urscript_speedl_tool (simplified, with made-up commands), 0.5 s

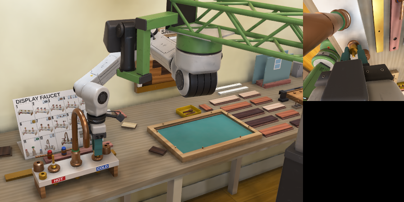R -179 765 1235, -1 100 0, -34 0 94, 26. Base. Camera 1670, 1 41 91, 100 -3 0

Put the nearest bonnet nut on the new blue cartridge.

speedl(in_tool([0.006, -0.003, 0.000, 0.00, 0.00, 0.00]), a=5)
rq_move(254)
set_base([0.000, 0.000, 0.000])
